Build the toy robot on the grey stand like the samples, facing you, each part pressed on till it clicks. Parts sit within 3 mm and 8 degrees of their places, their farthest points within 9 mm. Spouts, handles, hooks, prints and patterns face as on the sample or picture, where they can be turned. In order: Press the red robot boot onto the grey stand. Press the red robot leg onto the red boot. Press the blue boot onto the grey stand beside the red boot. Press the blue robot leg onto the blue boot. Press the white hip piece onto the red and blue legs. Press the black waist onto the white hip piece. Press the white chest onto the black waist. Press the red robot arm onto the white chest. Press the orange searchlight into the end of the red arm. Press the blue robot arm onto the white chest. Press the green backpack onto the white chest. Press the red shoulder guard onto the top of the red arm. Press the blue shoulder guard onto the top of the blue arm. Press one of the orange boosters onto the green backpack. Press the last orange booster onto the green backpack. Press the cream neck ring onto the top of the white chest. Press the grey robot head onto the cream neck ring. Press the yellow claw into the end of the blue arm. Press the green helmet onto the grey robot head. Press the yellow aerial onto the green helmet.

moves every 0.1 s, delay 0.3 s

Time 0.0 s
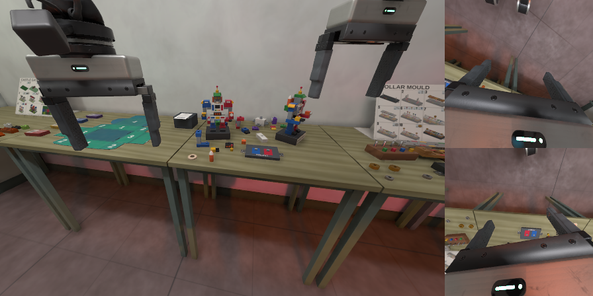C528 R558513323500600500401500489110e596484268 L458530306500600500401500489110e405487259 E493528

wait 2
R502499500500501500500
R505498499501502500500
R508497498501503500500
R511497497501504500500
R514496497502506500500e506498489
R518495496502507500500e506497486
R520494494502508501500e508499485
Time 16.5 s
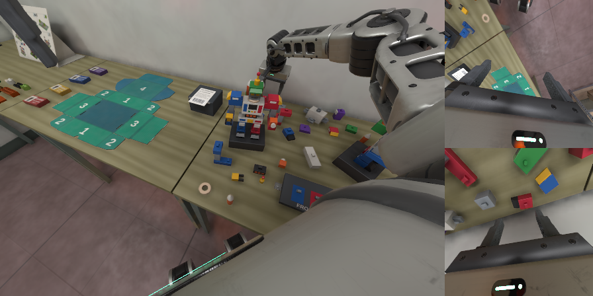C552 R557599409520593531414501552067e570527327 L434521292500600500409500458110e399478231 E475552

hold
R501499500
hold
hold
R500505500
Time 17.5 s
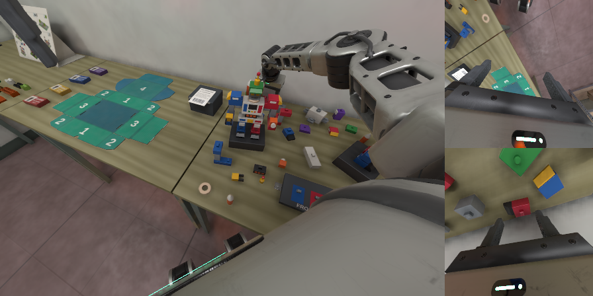C552 R557606413521591535415500552067e565532328 L434521292500600500409500458110e399478231 E475552

R500506500
R500503500
hold
hold
R500500500500500500460
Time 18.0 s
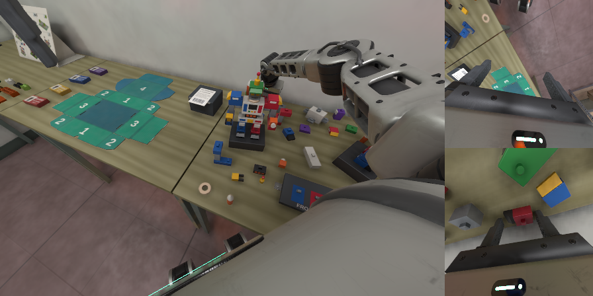C552 R557612412521591534415500552067e563536329 L434521292500600500409500458110e399478231 E475552

R500500500500500500460
R500500500500500500460
R500500500500500500490
R500499500500500500490
R499490499500502500490
R496479497500505500500
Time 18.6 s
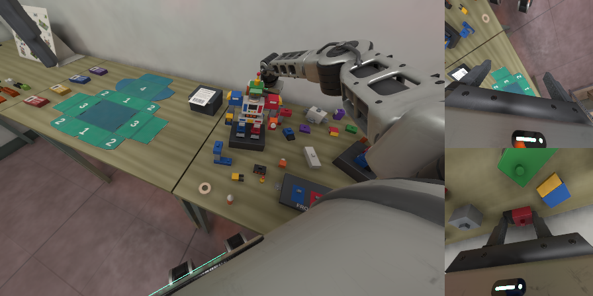C552 R557612412521591535415500552051e563536329 L434521292500600500409500458110e399478231 E475552

R484472492500506500500
R472471486500505500500
R462476482500505500500
R457481480500506500500e486481503
R453486478500506500500e480483503
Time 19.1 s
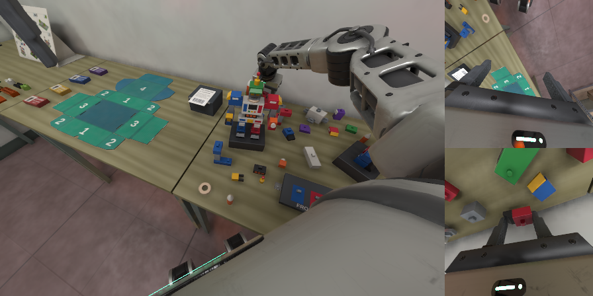C552 R552603410523591533418500558051e565531329 L434521292500600500409500458110e399478231 E475552

R453489478499505500500
R453491477499505500500
R453492477500506500500
R455492475500506500500
R456492472500505500500
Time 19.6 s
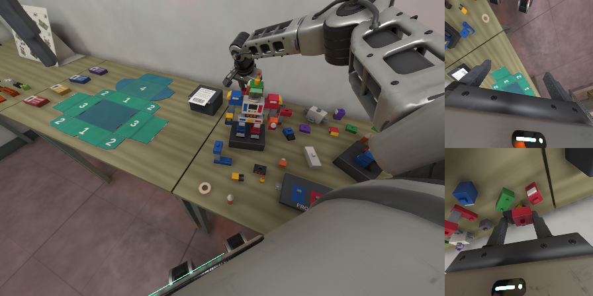C552 R528594399527591531425500566051e558521329 L434521292500600500409500458110e399478231 E475552

R459491468500505500500
R462491465500505500500
R467491461499506500500
R472491457499506500500
R478491453500505500500
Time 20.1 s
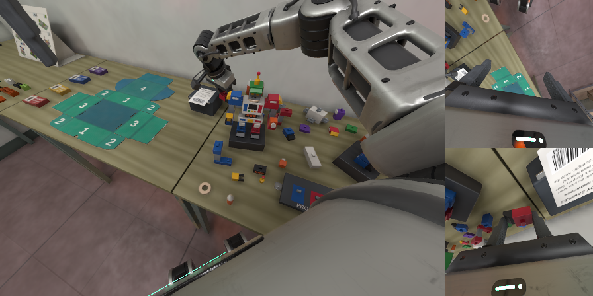C552 R505590383530591528432500573051e545517329 L434521292500600500409500458110e399478231 E475552

R484491451500505500500e495484496
R490491449499506500500e498482495
R495492448499506500500
R499492448499506500500
R503492448500506500500
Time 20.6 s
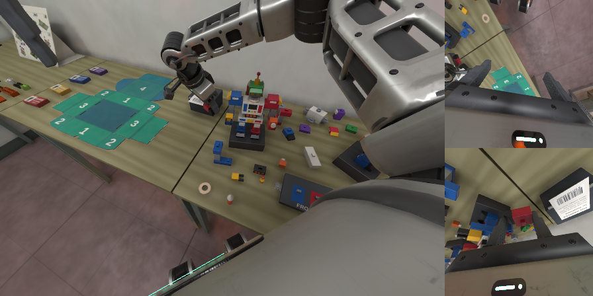C552 R492585359533591525440500580051e539511327 L434521292500600500409500458110e399478231 E475552

R505493447500506500500
R506493447499506500500
R506495447499506500500
R505498447499506500500
R505505450499506500500e487495496
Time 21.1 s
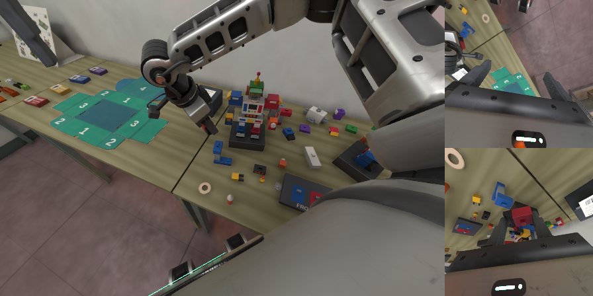C552 R493580330535591522448499586051e540503325 L434521292500600500409500458110e399478231 E475552

R505511455499505500500
R503515469499505500500
R502516484499506500500
R501511495
hold
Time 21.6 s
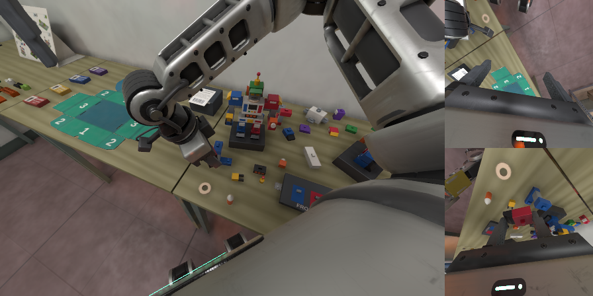C552 R496583304537591518457500590051e534501323 L434521292500600500409500458110e399478231 E475552

hold
R499500500
B499500499
B493500494
B482500484
B468501471
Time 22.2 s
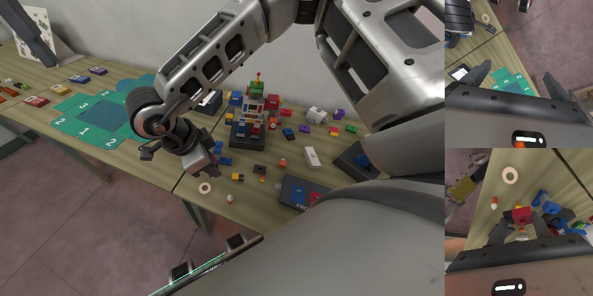C552 R496586302538591516461500592051e532503323 L434521292500600500409500458110e399478231 E475552

R502499499 B456502461
L502499499 B447502453
B441502447
B437503444
B437504443
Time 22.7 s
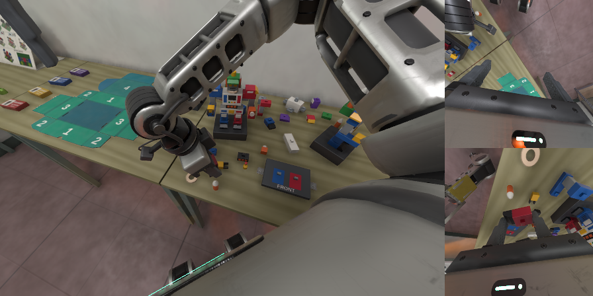C552 R496586302538591515461501592051e529503326 L434521292500600500409500458110e397478231 E475552

R500500499 B440504446
B446503451
B454502459
B465501468
B478500479
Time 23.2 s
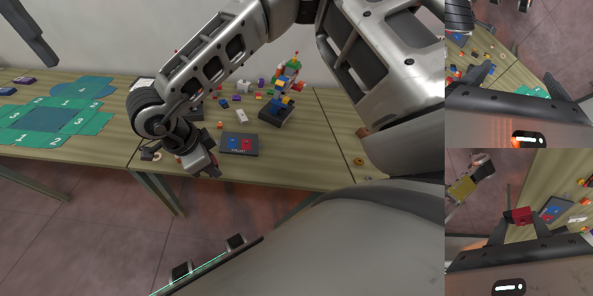C552 R496586302538591516461500592051e529503327 L435521292500600500409500458110e397478232 E475552

R498500501 L498501501 B491500490
B504500494
B517500488
B529499476
B540499466
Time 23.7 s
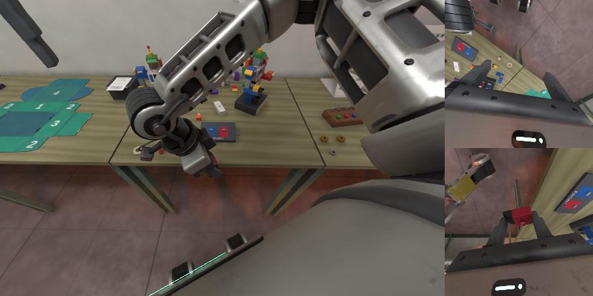C552 R496586302538591516461500592051e532503324 L434521292500600500409500458110e399478231 E475552

B549498458
B556497452
R501501501 B561497447
L501500502 B564497445
B564497445
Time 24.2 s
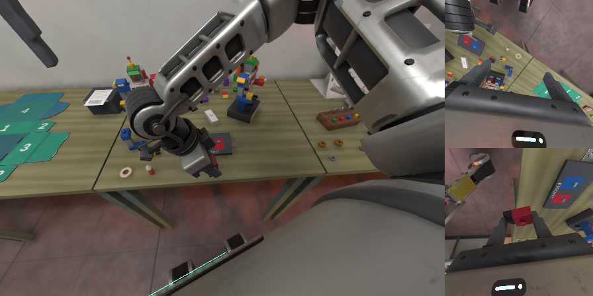C552 R496586302538591516461500592051e531503321 L434521292500600500409500458110e400478226 E475552

B562497447
L501500499 B557497451
B549498458
R500499499 B540498466
R500499499501500500500 B529499475
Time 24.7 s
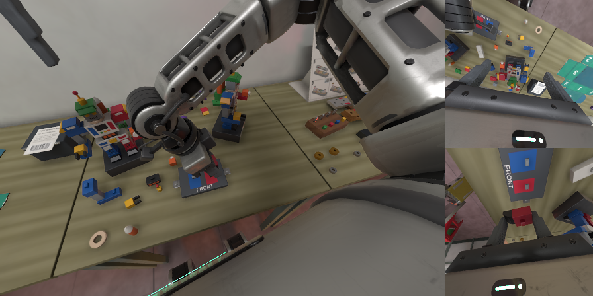C552 R496586302538591515461501592051e532503321 L435521293500600500409500458110e400478226 E475552

R500499499 B517500485
L500499498
hold
hold
hold
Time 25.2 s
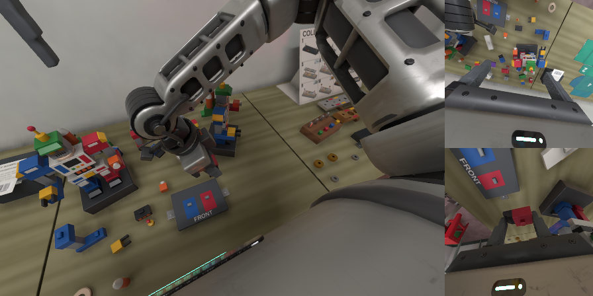C552 R496586302538591516461500592051e532503323 L435521292500600499409500458110e399478230 E475552

hold
hold
hold
E512501
E538503
E572504
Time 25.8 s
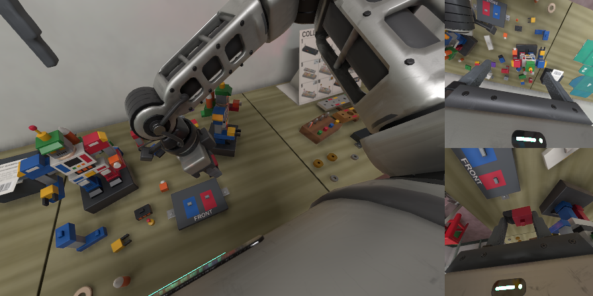C552 R496586302538591516461500592051e532503323 L435521292500600500409500458110e399478231 E475552

E600505
E613506
E605506
E579504
hold
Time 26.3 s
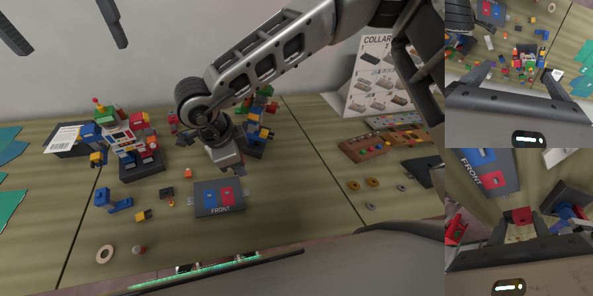C553 R518586300541591504491500600051e559503310 L456521310500600500401500487110e404478262 E493553

hold
hold
hold
hold
hold
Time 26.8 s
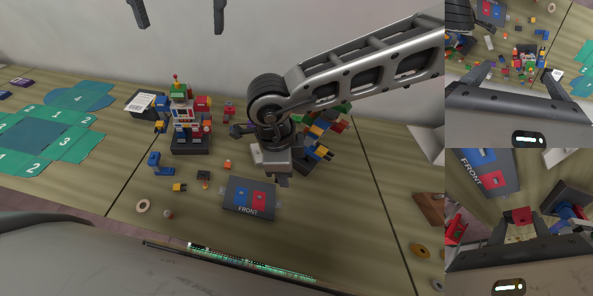C554 R540586291540591490524500597051e582502287 L485520320500600500402500521110e420477292 E512554

hold
R495507496 L495506507502500500460
R489515491 L490514516504499499460
R485521488 L484523526504499499460
R483524486 L480529533505499499471
R483527486 L478532537505500499500
R484527487 L477532537505500499500e486517505
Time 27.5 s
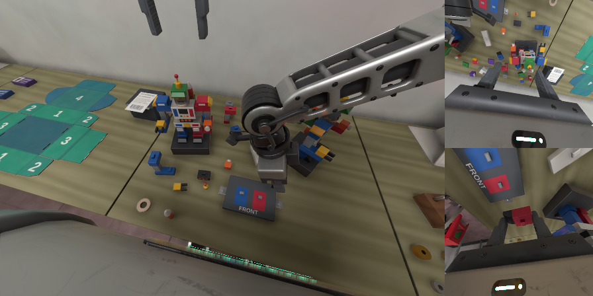C554 R537590288540591490524500597051e579504288 L483524325501600503402500520070e418479293 E512554

R489524491 L479533538506499499500e489516505
R495519495 L481532538506499499500e492517506
R498511498 L483532539505499499500e495517508
L485532540505499499500e498517510
L487533541506499499500e502516511
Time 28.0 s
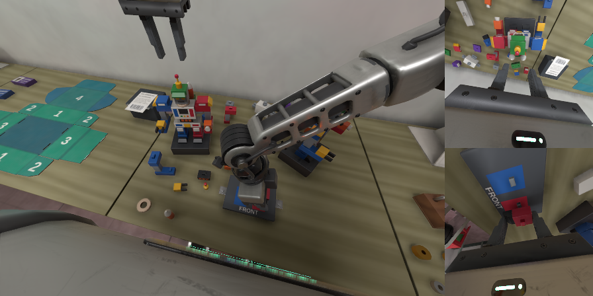C554 R530603282540591490524500597051e569514293 L471542345502599513402500519041e411489297 E512554

L489533541506499499500
L492532542506500499500
L494532542506500499500
L496534541506499499500
L497536539506499499500
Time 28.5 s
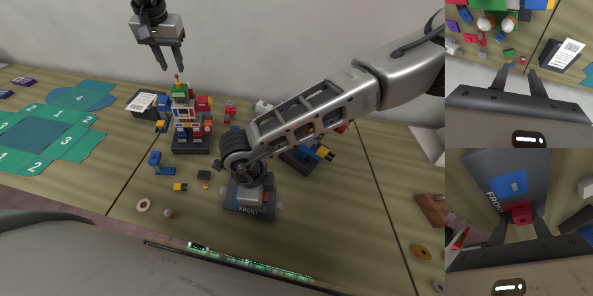C554 R530605282540591490524500597051e568516294 L464560367504597522402500517041e411498302 E512554

L498540535506499499500
L498543530506499499500
L499545522505499499500e513524510
L500544515505499499500e510522507
L502535509506499499500e506515504
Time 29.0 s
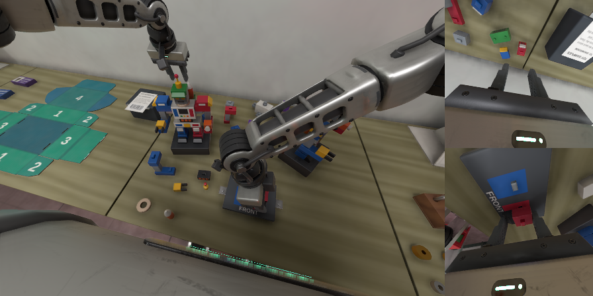C554 R530605282540591490524500597051e568516294 L461580387505595532401500516041e418510311 E512554

L501524504505500499500
L501511501503500499500
R500501500
hold
hold
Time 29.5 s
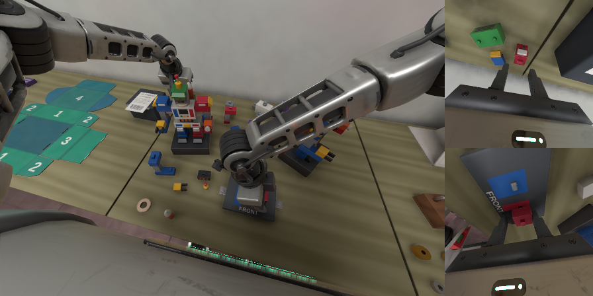C554 R530605282540591490524500597051e568516294 L461599393506592540401500515041e423520314 E512554

L501506499
R499502500 L501512499e500511501
R499505500 L500516499e500516502
R500509500 L499516500
R500511500 L500513500
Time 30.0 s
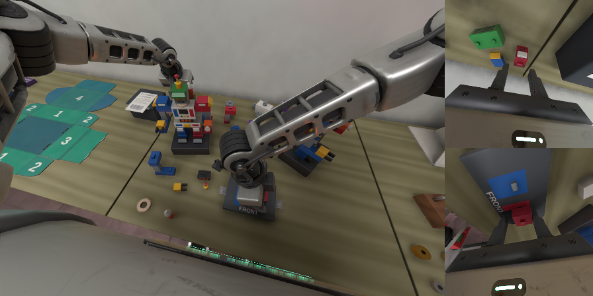C554 R530605282540591490524500597051e568516294 L461601393506591540401500515041e423521314 E512554

R500513500 L501511500
R500516500500500501500 L500508500
R500520500 L500505501500500500460
R500516500
R501509500 L500500501
